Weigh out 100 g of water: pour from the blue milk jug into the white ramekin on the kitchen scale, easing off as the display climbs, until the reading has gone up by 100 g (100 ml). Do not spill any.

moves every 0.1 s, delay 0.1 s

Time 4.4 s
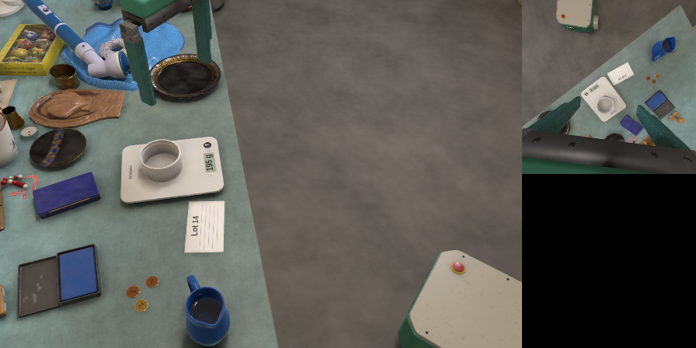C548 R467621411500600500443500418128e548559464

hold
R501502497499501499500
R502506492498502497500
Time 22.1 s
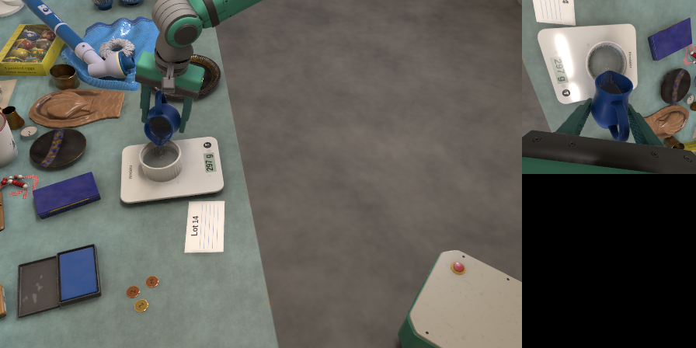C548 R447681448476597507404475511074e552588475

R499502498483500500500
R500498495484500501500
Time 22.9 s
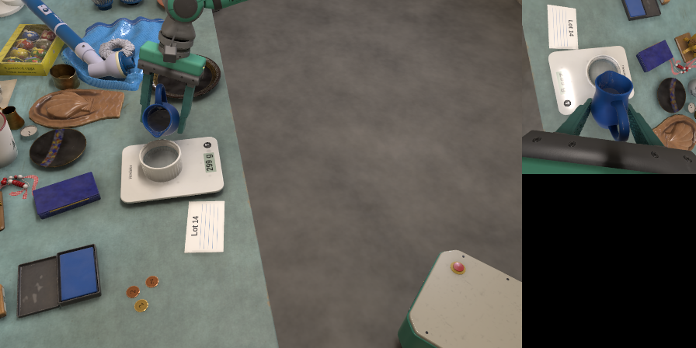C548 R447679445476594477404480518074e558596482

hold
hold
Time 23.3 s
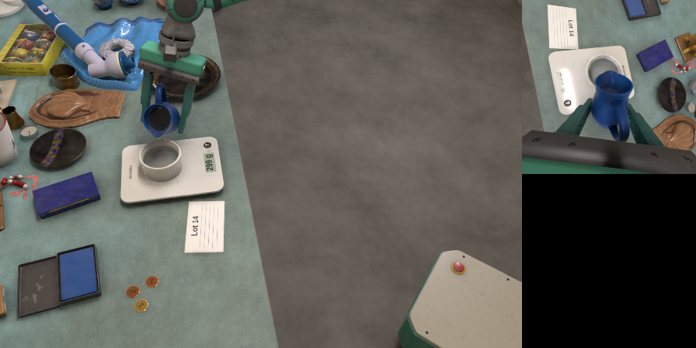C548 R447679446476594477404480519074e558596482

R501499498
hold
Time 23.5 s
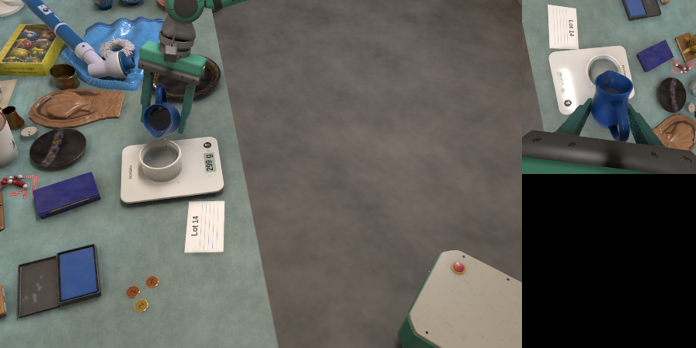C548 R447679445476594477404480518074e558596482

hold
hold
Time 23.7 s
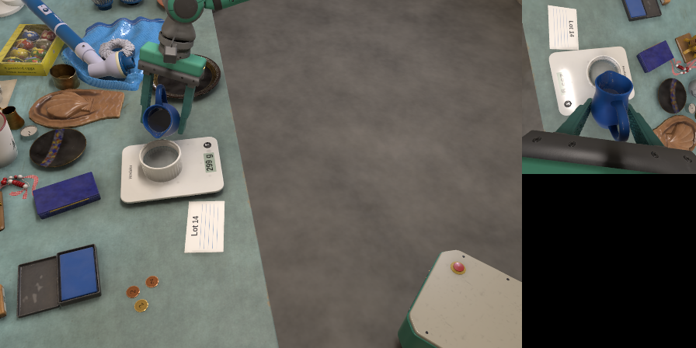C548 R447679445476594477404480518074e558596482

hold
hold
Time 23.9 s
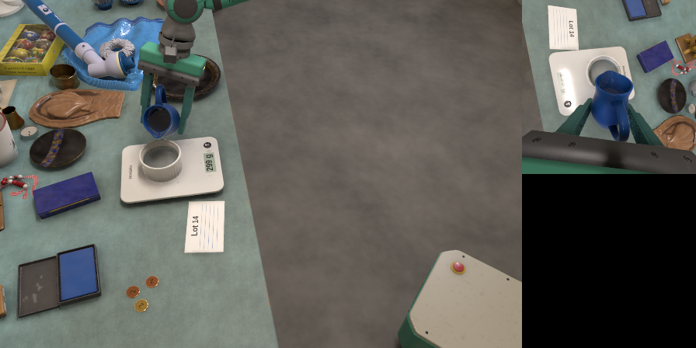C548 R447679445476594477404480518074e558596482

Re500496501
hold
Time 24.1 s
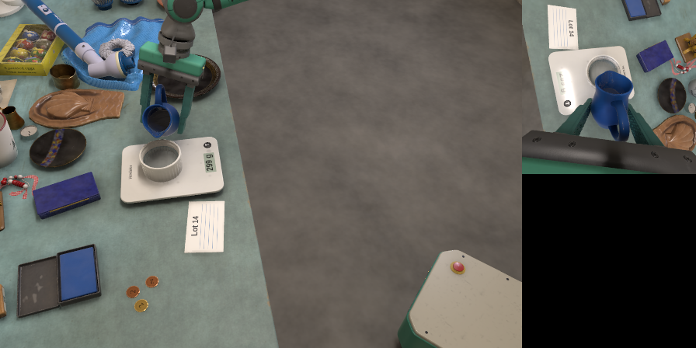C548 R447679445476594477404480518074e557596482

R500498501
hold
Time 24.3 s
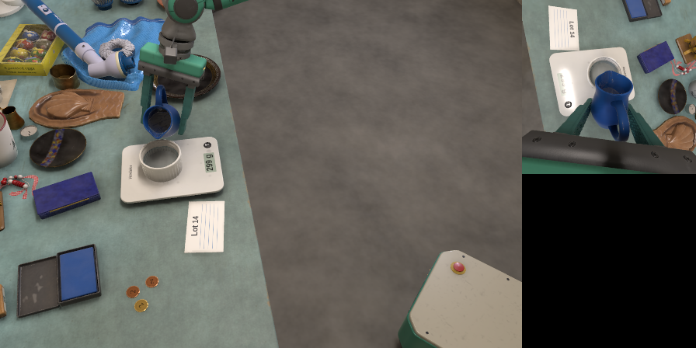C548 R447679444476594477404480518074e557595482

hold
R500497500498500500500
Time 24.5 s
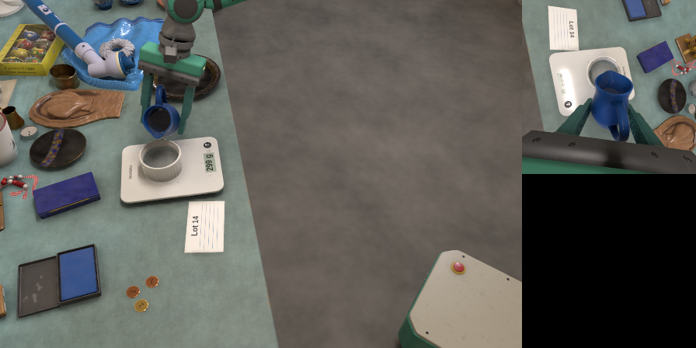C548 R447679445476594477404480518074e557595482

R501492497496499500500
R503487490494499500500
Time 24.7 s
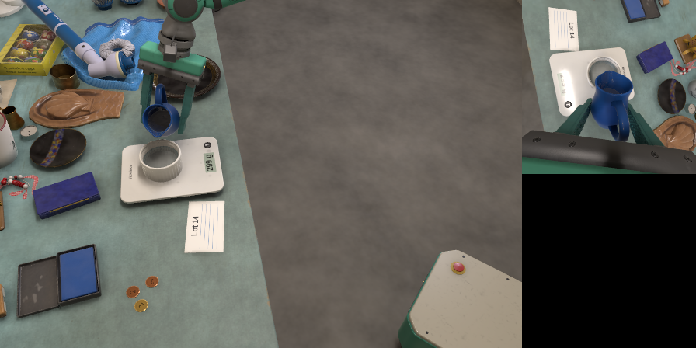C548 R447678445476594475404480519074e558595482

R505483482492498500500
R507481472488497500500
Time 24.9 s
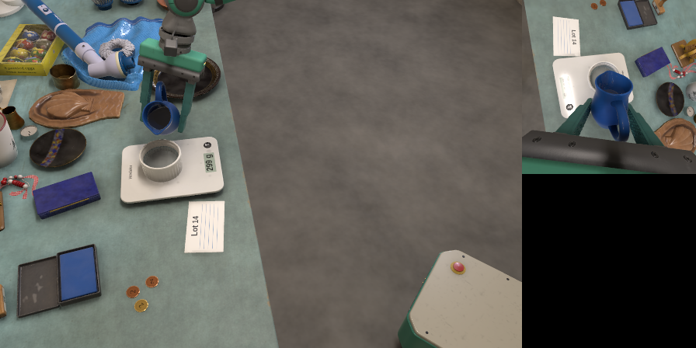C548 R448675442476593471404481519074e558595483

R510481464485496500500
R513482455483496499500e506511504
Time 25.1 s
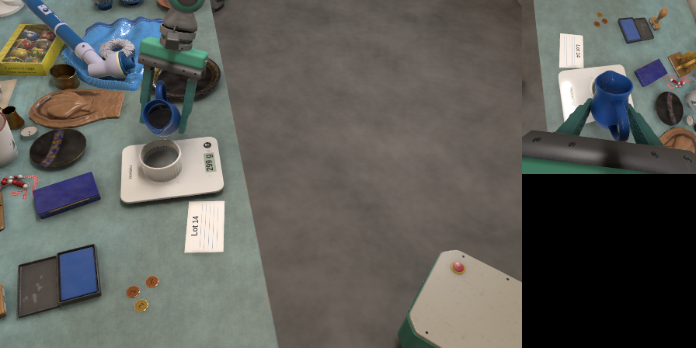C548 R450671435477589462403483518074e559596484

R515483449482495499500e504514501
R515486444482495499500e503519497
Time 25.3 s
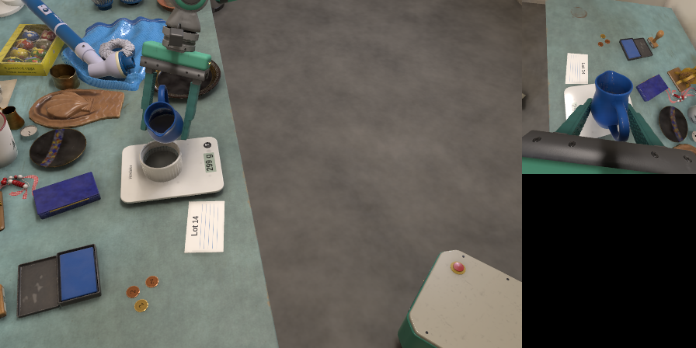C548 R452668428479586453403485517074e561599485

R516489443482495498500e502523493
R517492443483495498500e501525489
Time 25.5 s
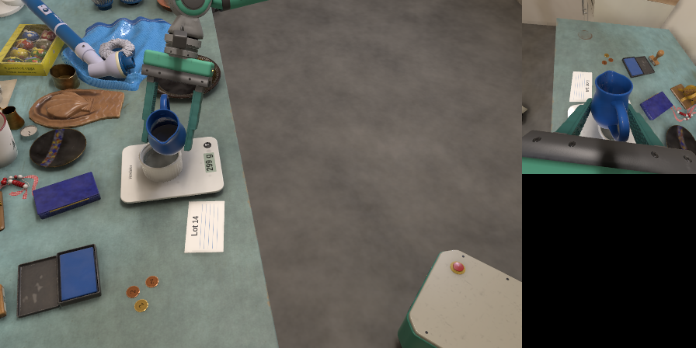C548 R456665413482577439402489515074e561603485

R518494443484494498500e500525487
R517497443485494498500e498524483
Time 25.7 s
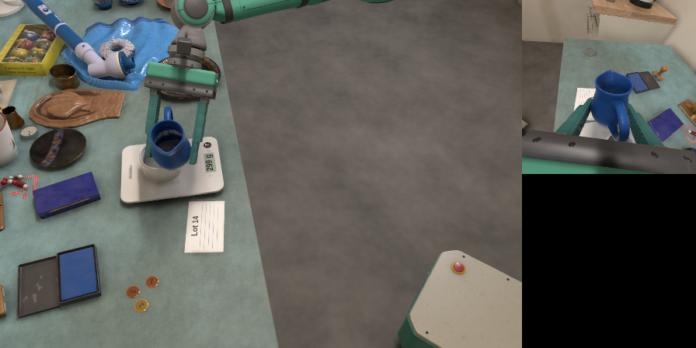C548 R460664401486569429401492512074e562608483

R516498443486494498500e497523480
R517501443488494498500
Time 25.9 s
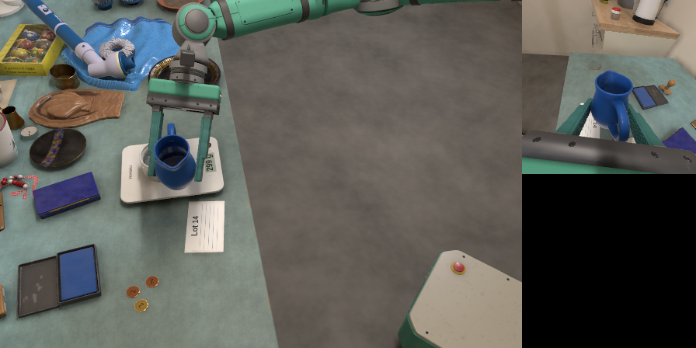C548 R463663389490562422400495508074e561613479

R517502445489494498500
R517505446491494498500
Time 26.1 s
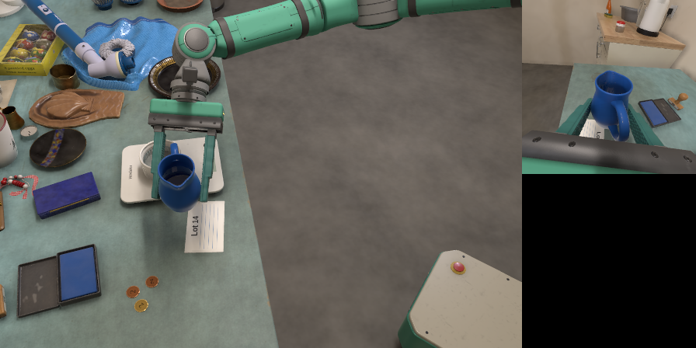C548 R467663377495555417400497504074e560618474

R516507447493494498500
R516510449495494498500e491510471
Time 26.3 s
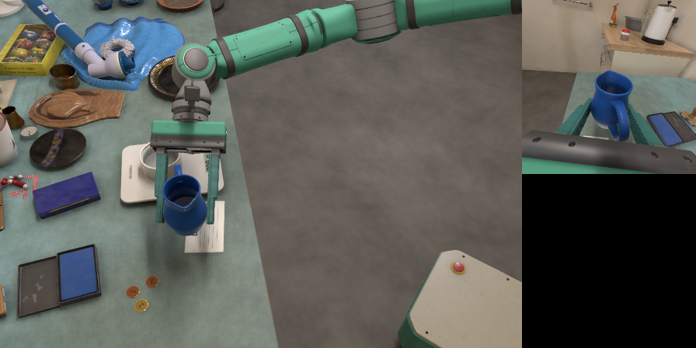C548 R471665365500550413400499500074e559622469

R516513450497493499500e490506470
R516517451499492500500
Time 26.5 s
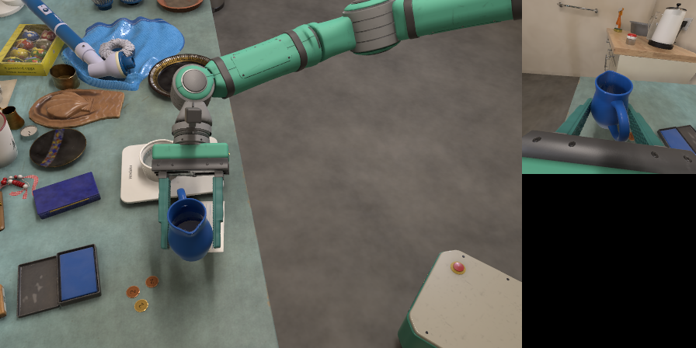C548 R474667354505547412400500495074e558625462

R515522452500492500500
R513526459500493500500
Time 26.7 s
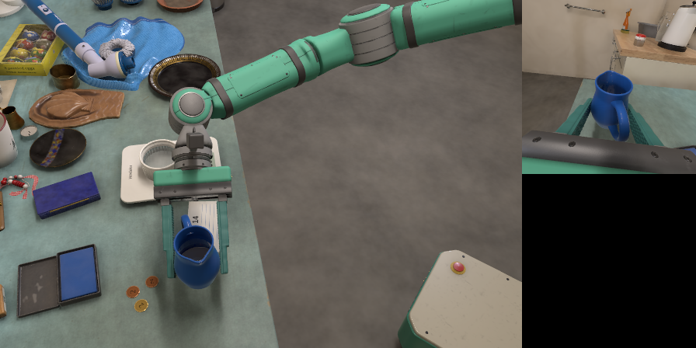C548 R478672344510547412401500488074e555626454

R511530466500493500500
R509531476500495501500
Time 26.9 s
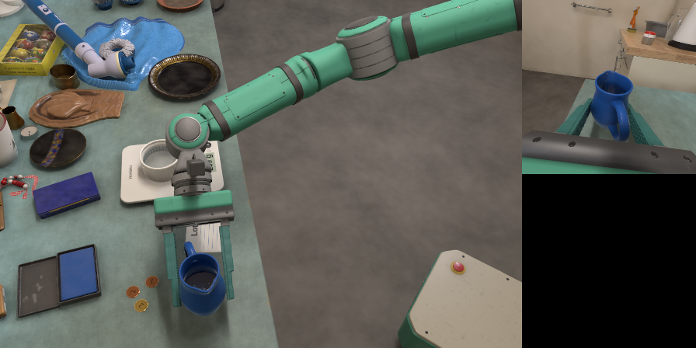C548 R481678335515546413401500483074e554627446

R504529488
R500523497
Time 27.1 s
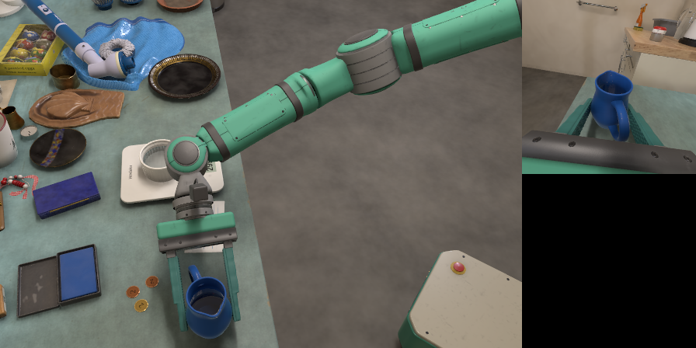C548 R483684330518546413402500479074e553629437

R499517500
R499509501
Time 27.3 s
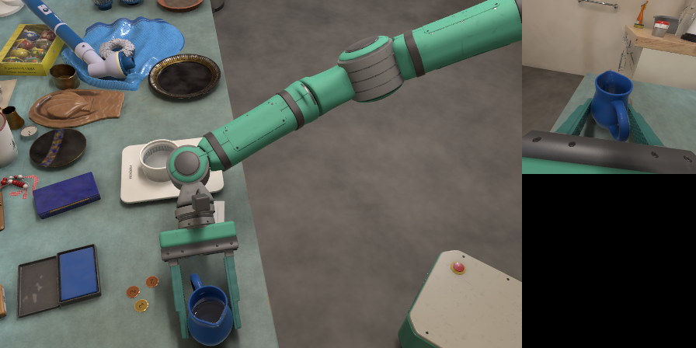C548 R482689330518546413402500480074e554631434

hold
hold
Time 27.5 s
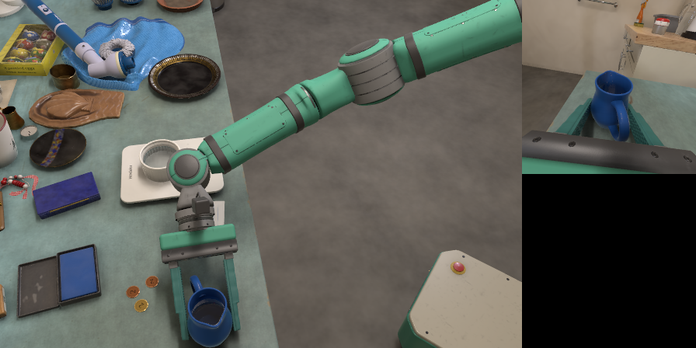C548 R482691330517547413402499480074e554632432

hold
hold
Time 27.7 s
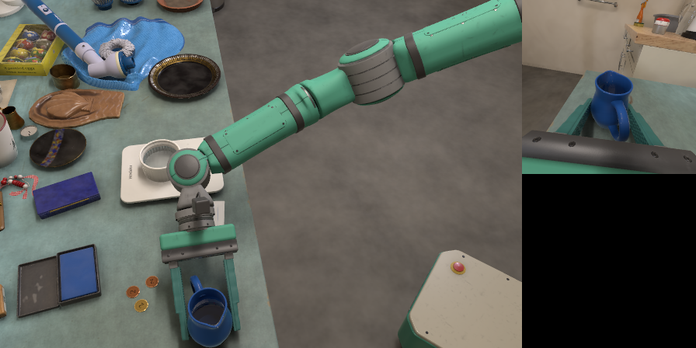C548 R482691330517547413402499480074e554632432

hold
R500499501
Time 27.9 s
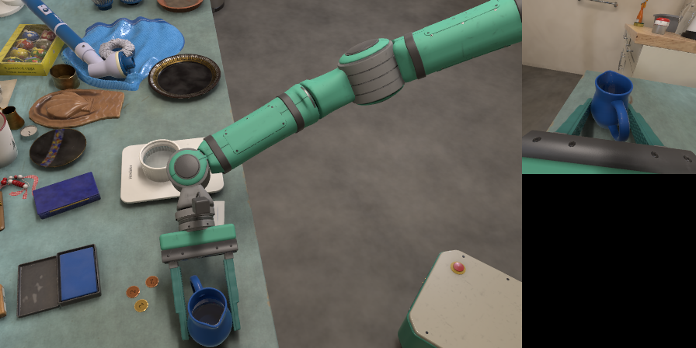C548 R482691330517547413402499480074e554632432

hold
R500499501
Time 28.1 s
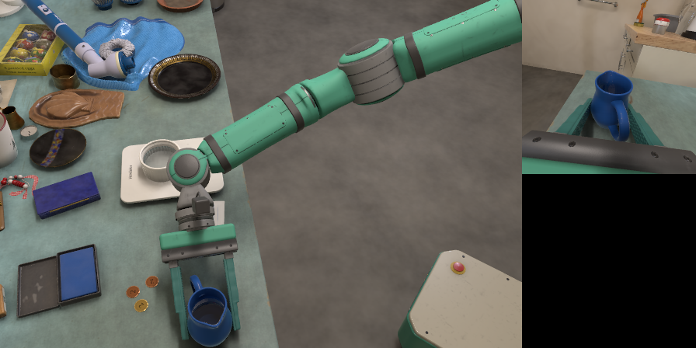C548 R482691330517547413402499480074e554632433

hold
hold
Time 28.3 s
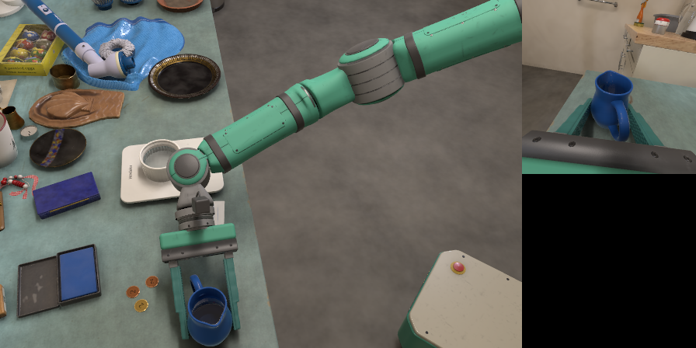C548 R482691331517547413402499480074e554632433

hold
R501499500500500500538
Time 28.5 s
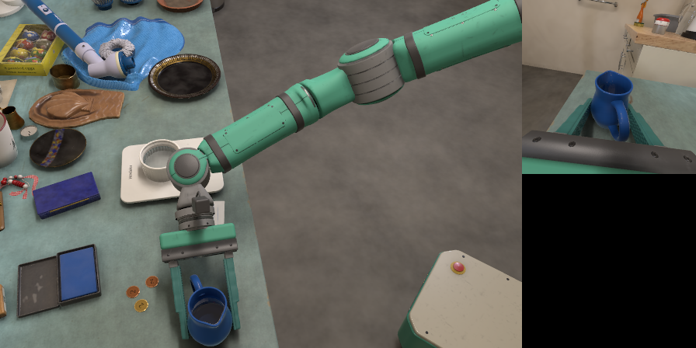C548 R482691331517547413402499480074e554632433

hold
hold
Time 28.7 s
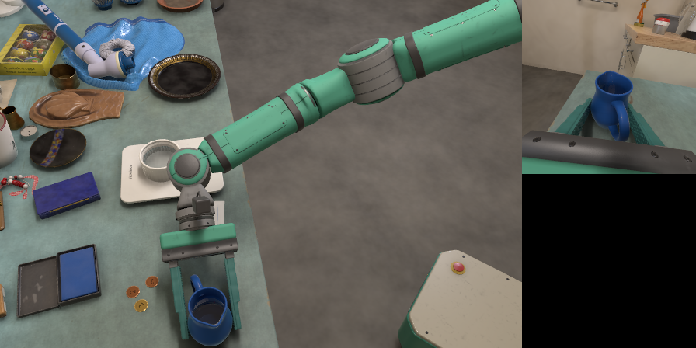C548 R482691331517547413402499480092e554632433

hold
R499499503
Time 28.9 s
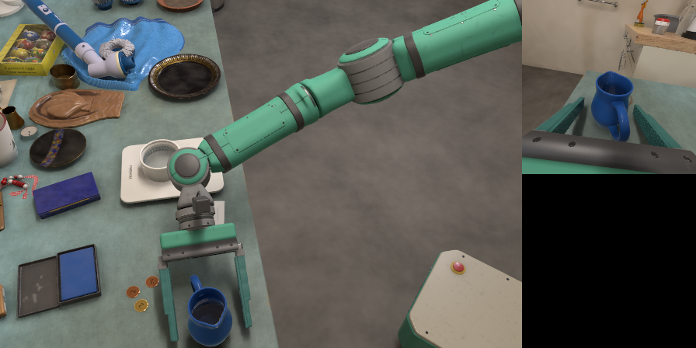C548 R482691331518547413402499480112e554632433

R498495509e497494506
R496489517
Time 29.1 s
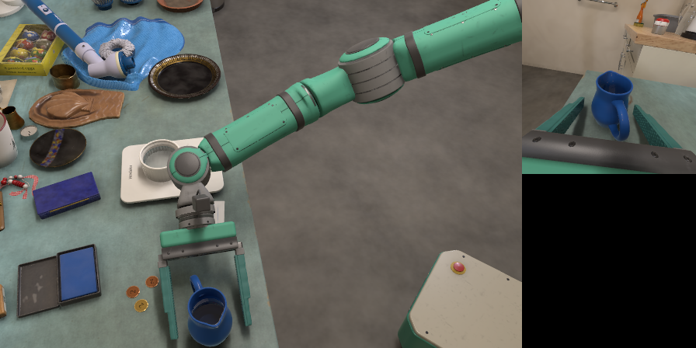C548 R482690332517547413402499480112e554632433

R495481524
R495473530
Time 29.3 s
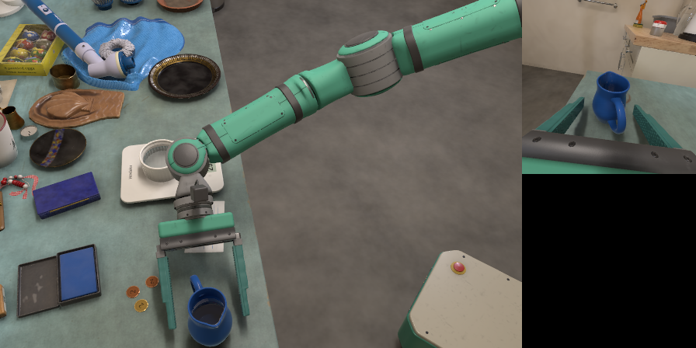C548 R481687336517547413402499480112e554630436

R494465534
R493461534
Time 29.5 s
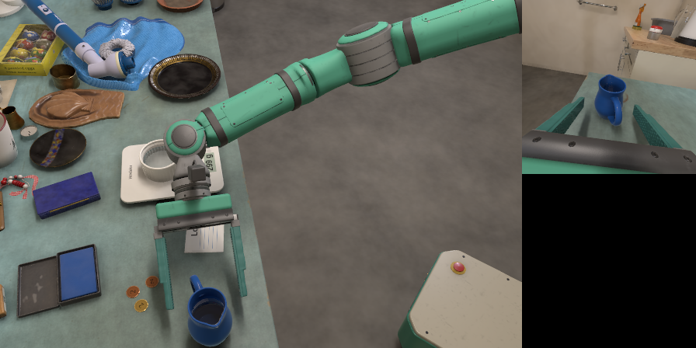C548 R480683341517547413402499480112e554628442

R494462529
R496467522e497483519
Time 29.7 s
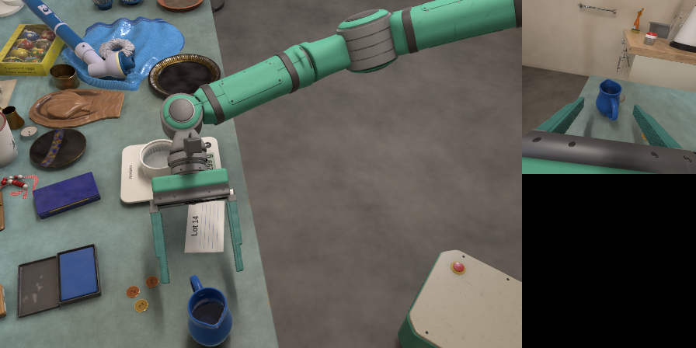C548 R478673350517547413402499480112e554626449

R497475516
R498484510
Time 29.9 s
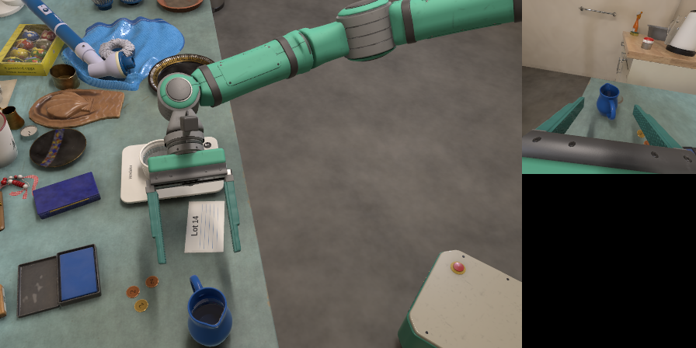C548 R477666354517547413402499480112e553622453

R500492505
R502497499
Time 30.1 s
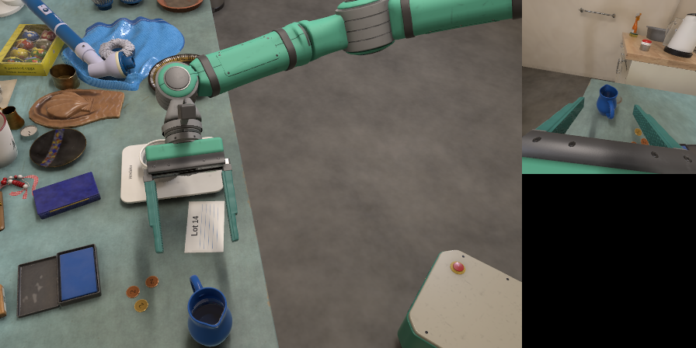C548 R477664356517547413402499480112e553620456

R500500500
hold
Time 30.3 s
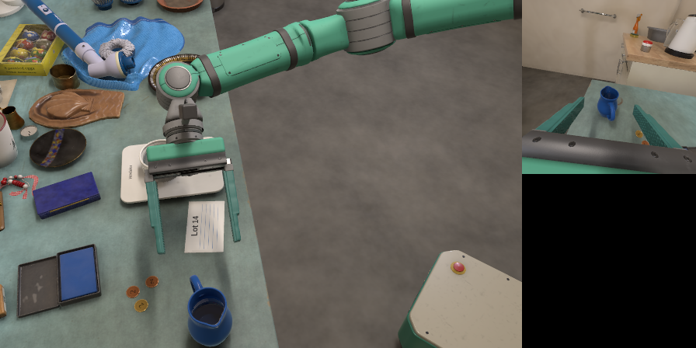C548 R478663355518547413402499480112e553620456

hold
hold
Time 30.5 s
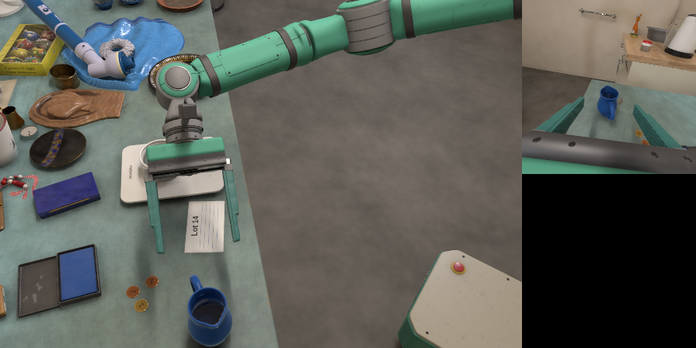C548 R477663355517547413402499480112e553620456

hold
hold
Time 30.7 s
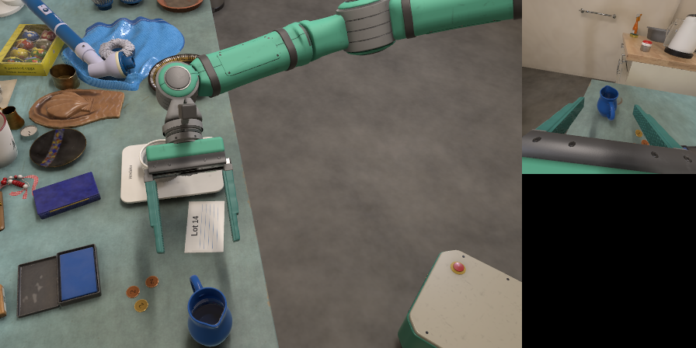C548 R477663355517547413402499480112e553620456

hold
hold
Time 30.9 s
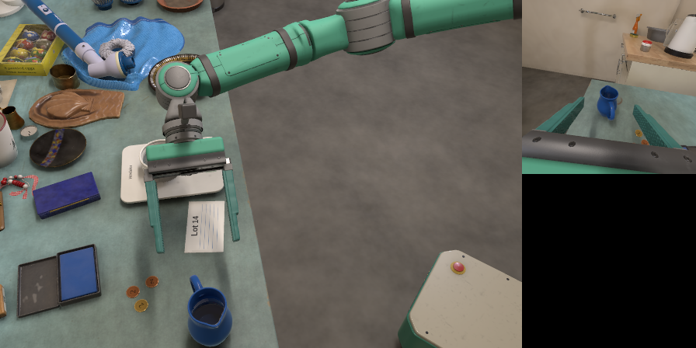C548 R477663355517547413402499480112e553620456

hold
hold
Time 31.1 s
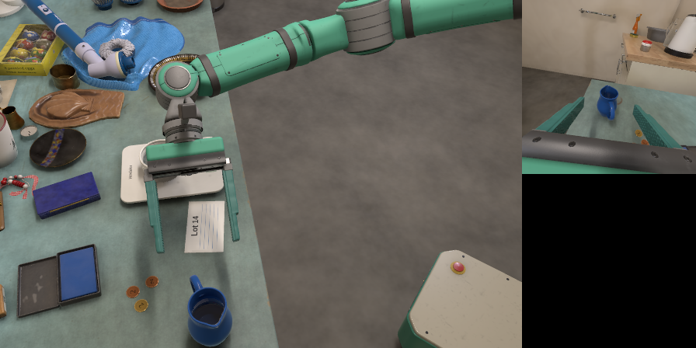C548 R477663355517547413402499480112e553620456

hold
hold
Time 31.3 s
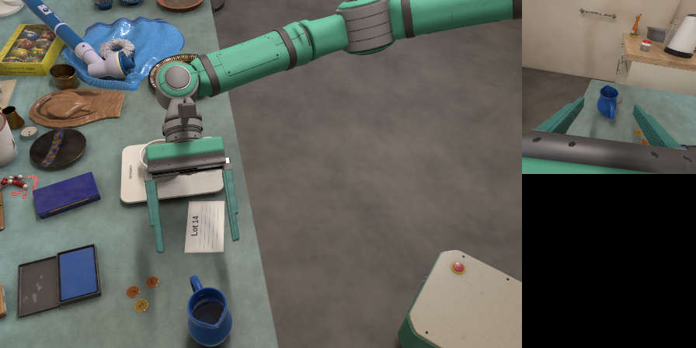C548 R477663356517547413402499480112e553620456

R500500500
R500500499
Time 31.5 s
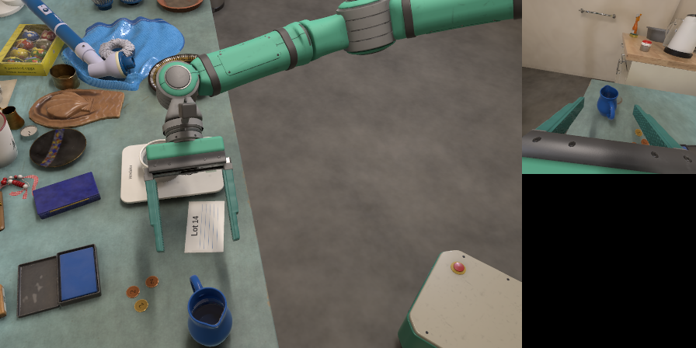C548 R477663356517547413402499480112e553620456

hold
hold
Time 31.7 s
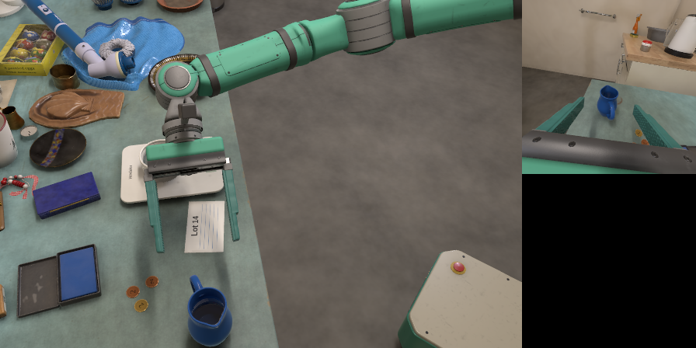C548 R477663356518547413402499480112e553620456

hold
hold
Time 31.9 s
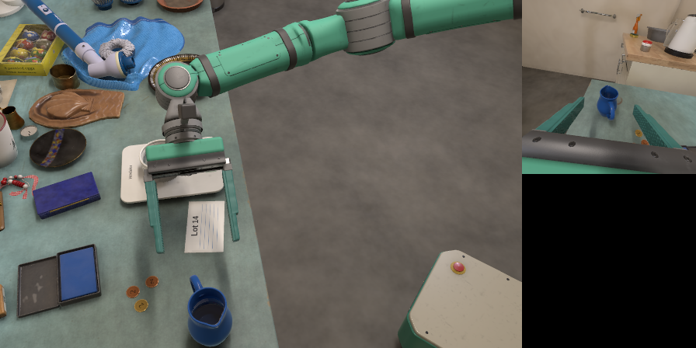C548 R477663355518547413402499480112e553620456

hold
hold
